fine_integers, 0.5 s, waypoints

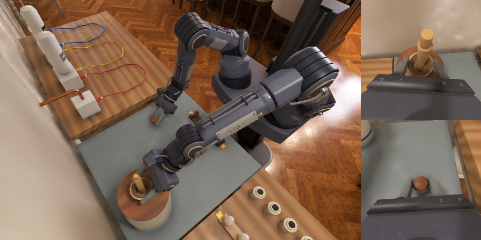R 497 -229 31, 76 8 -65, 11 -99 0, 42. L 732 94 248, 71 -12 -70, -16 -99 0, 63. Base. Camera 754 300 858, -36 -45 -82, -80 60 2
49689,-22896,3121,-28095,-1508,-12999,4206,73196,9392,24809,28287,-2318,11933,6260,0,0,0

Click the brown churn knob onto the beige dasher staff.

49774,-22913,3135,-28087,-1515,-13021,3217,73259,9405,24587,28332,-2327,11850,8960,-20,14,-1
